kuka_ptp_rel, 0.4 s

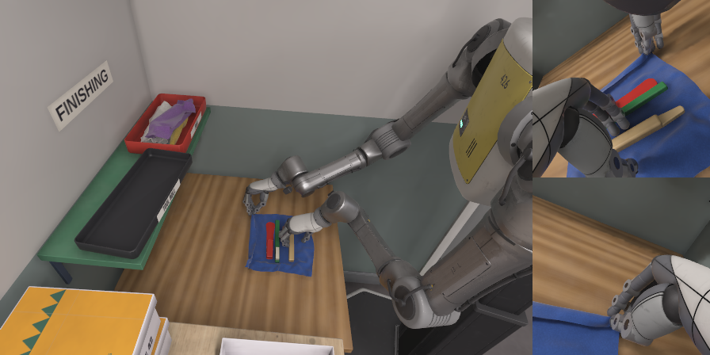R joints 19 15 -45 70 2 -31 52, 631 -76 30, 7 27 -96, 99 13 11, 0, tips 18 49 132, 27 59 136, 6 54 133, -12 52 131. L joints 5 4 -60 81 -33 -73 89, 448 -13 28, 4 -4 -100, -95 -31 -3, 39, tips 14 -23 134, 25 -78 135, 6 -78 135, -12 -79 132. Torso joints 938. Base. Camera 363 647 885, 22 -71 -66, -94 -33 4

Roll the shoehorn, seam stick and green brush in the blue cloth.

L: PTP_REL {A1 -0.20, A2 -0.16, A3 -0.20, A4 -0.67, A5 -0.37, A6 0.42, A7 0.52}
